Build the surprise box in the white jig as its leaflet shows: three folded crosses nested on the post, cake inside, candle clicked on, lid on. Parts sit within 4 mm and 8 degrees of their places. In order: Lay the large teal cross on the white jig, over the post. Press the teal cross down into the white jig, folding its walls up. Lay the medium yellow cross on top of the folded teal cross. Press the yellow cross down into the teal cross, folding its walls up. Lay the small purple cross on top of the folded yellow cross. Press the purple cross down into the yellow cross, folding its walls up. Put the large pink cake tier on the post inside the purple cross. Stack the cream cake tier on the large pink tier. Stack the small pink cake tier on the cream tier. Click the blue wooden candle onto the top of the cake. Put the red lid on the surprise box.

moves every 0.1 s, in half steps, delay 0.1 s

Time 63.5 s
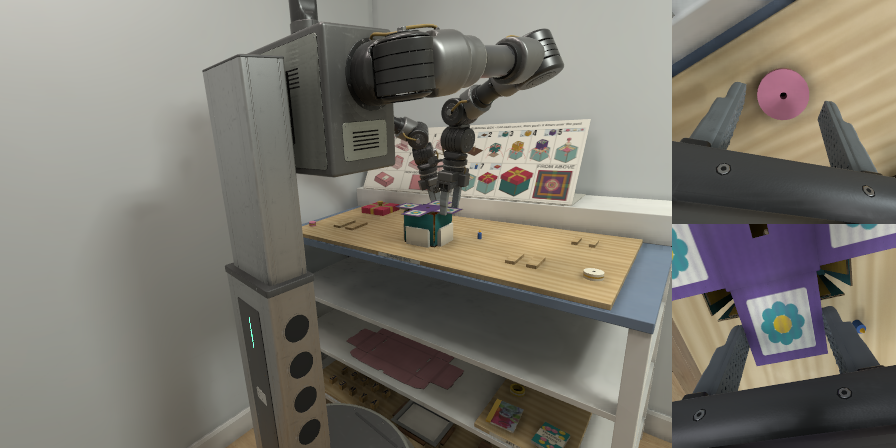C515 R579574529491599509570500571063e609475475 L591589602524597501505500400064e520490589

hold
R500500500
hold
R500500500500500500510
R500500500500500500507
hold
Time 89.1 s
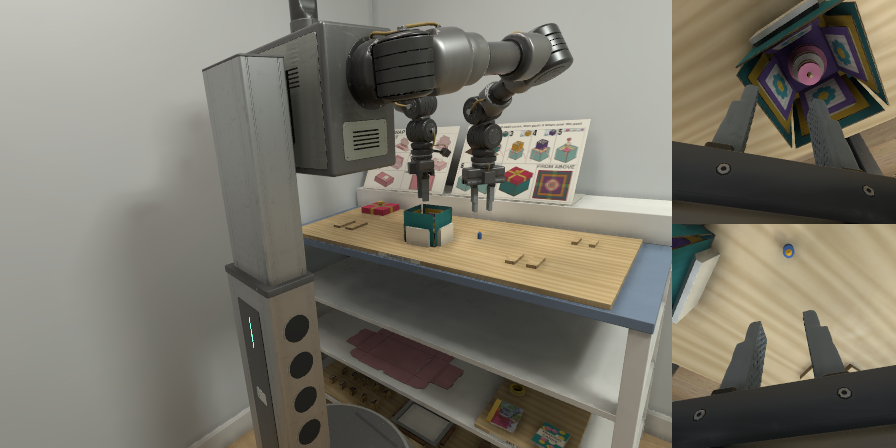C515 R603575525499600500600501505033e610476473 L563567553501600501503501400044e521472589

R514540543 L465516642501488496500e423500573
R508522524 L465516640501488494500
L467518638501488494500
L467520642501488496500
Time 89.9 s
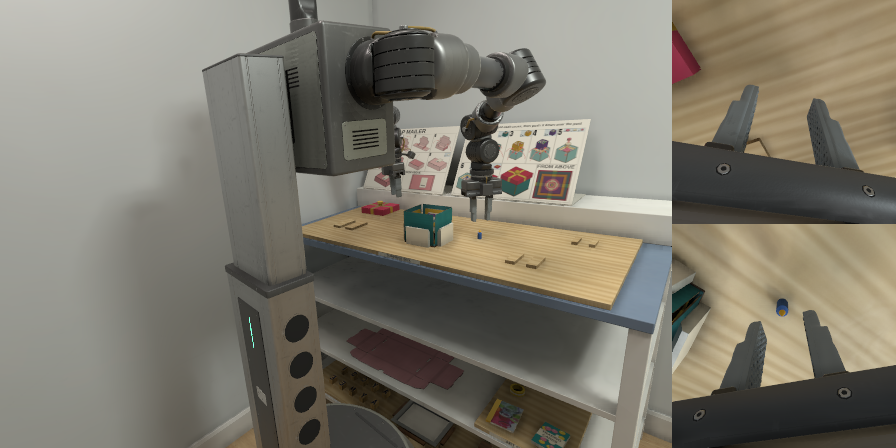C515 R606585536500600500600500505033e603484482 L550574608507600501519500402044e492476613

L467522640501488496500
L471520633501490496500
L473520621501490496500
L478516596503492496500
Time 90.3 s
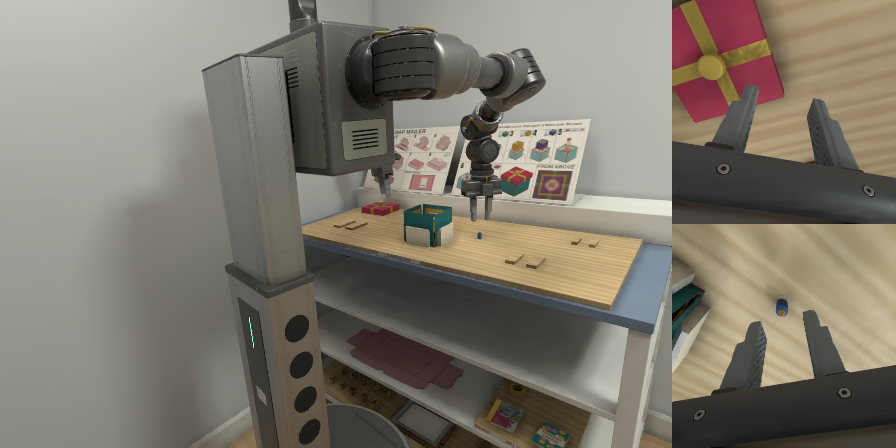C515 R606585535500600500600500505033e603484482 L544578636510600502526500404044e486480616

L486508564503494496500
L491504535
L497500516
hold
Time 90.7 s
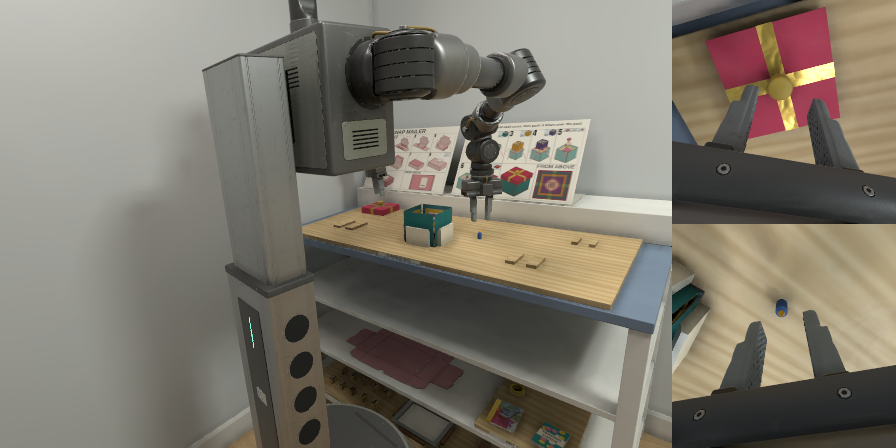C515 R606585536500600500600500505033e603484482 L541581651512599503530500405044e487484615

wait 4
L500500498
hold
hold
hold
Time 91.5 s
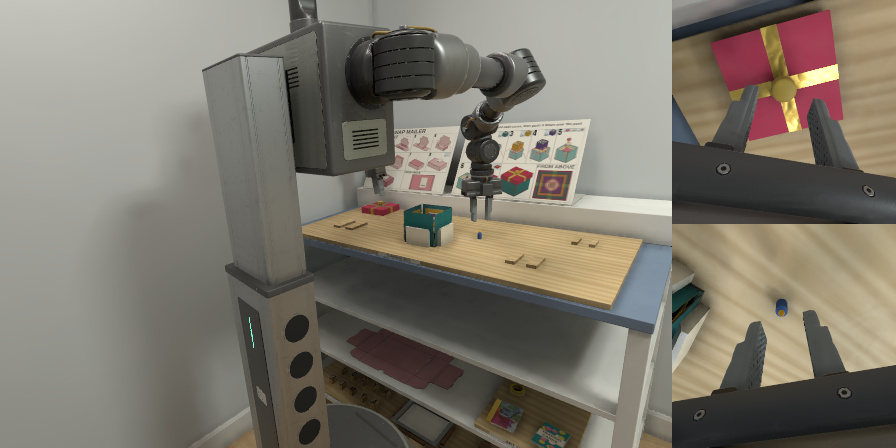C515 R606585535500600500600500505033e603484482 L541581651512599504530500405044e487484615

R496512497
R495526495
R495540495
R497544495
R498542498e492528509
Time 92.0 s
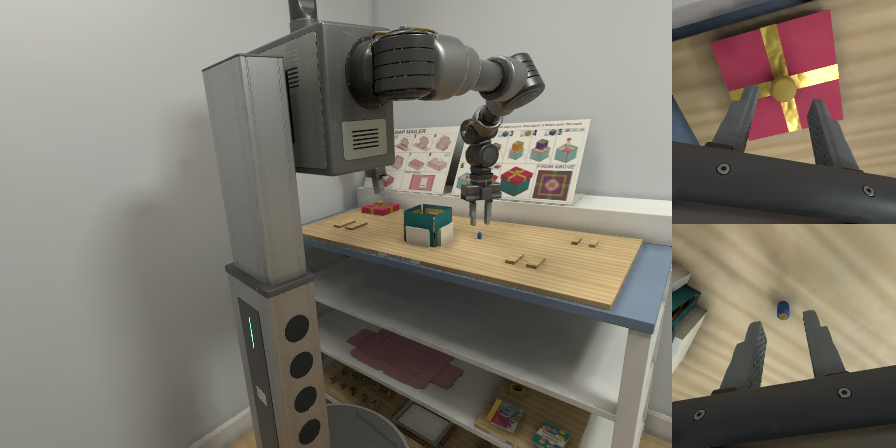C515 R605589535500600500600500505033e603487483 L541581651512599504530500405044e487484615

R500538500e490520508
R500530500 L500498500
R500522500
R500514500
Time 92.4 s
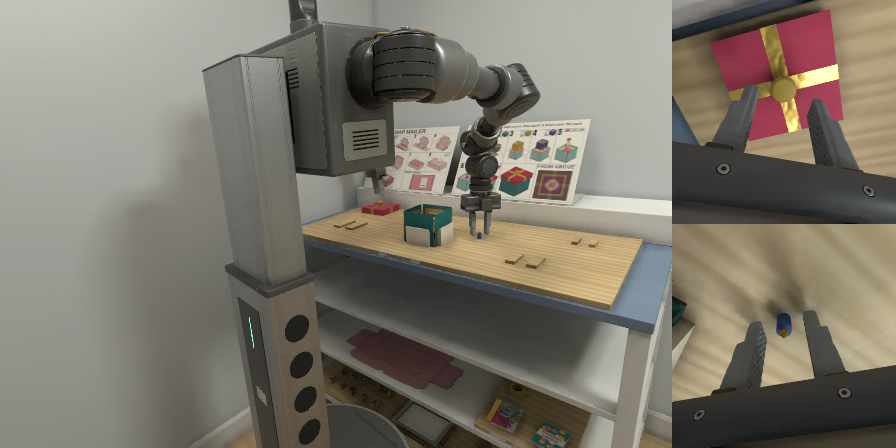C515 R605597535500600500600500505033e601492484 L541581651512599504530500405044e487484615

hold
hold
hold
R500498500500500500466
hold
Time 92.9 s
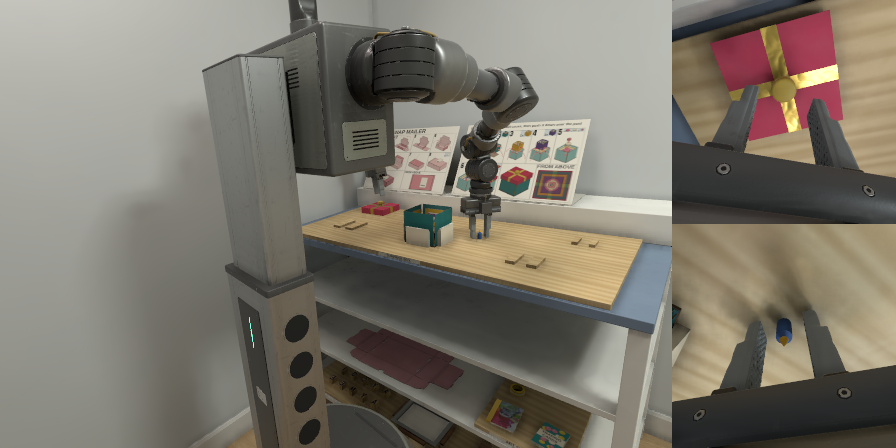C515 R605598535500600500600500505033e601493484 L541581651512599504530500405044e487484615

hold
hold
hold
hold
